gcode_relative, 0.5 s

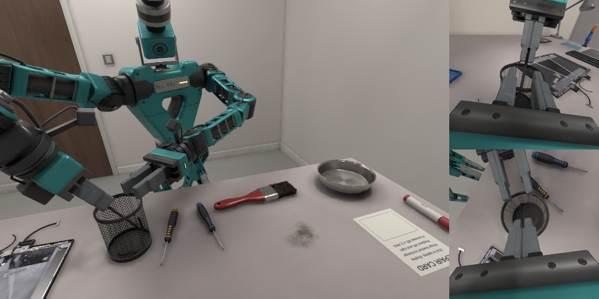R 441 -420 132, -7 48 -88, 99 12 -2, 5. L 431 -356 120, 21 -97 -8, -98 -21 0, 27. Camera 846 -504 369, -64 65 -41, 73 68 -7

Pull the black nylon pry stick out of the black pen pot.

T1 G91 G1 X2.4 Y-4.7 Z3.8 A3.0 B0.6 C1.1 S0.0
